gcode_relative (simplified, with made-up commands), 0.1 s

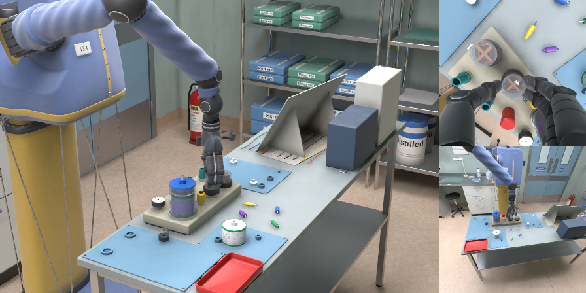R 674 -52 61, 0 0 -100, 71 -70 0, 39, tips 0 -32 176, 15 30 178, -15 30 178. Base. Camera 1766 -1876 1052, -46 80 -38, 87 50 0

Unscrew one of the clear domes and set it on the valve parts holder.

G91 G1 X0.3 Y0.0 Z1.3 A-0.1 B0.0 C6.5 S23.7
